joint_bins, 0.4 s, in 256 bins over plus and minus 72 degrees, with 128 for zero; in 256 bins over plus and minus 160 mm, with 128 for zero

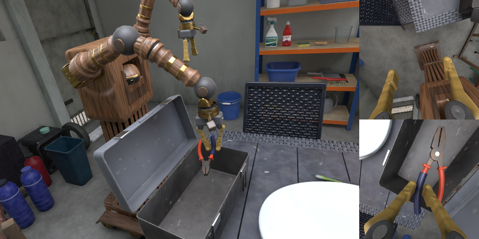R joints 119 7 4 66 -15 -47 88, 608 -294 174, 9 -8 -99, -99 -12 -7, 16. L joints 160 5 32 102 -17 -63 37, 408 91 392, 0 0 -100, 0 -100 0, 100. Torso joints 372. Camera 818 -948 658, -39 79 -47, 92 38 -13

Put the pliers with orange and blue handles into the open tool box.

124 134 123 126 132 129 137 0 128 128 128 128 128 128 128 255 128
